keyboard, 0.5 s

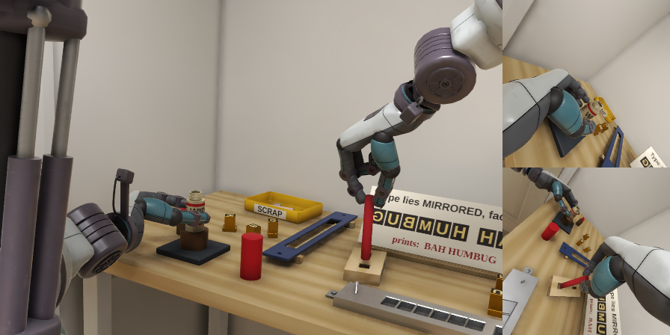R 209 220 889, 18 96 21, -75 -1 66, 1, tips 21 42 153, 24 74 154, 9 54 79. L -98 288 969, 83 17 54, 55 -1 -84, 47, tips 21 -24 153, 30 -92 155, 6 -91 154. Base. Camera 366, 1 20 98, 100 -5 0

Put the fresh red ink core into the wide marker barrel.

R> a60 r79 w17 i1 q9 j4 x1 middle 0 1 0
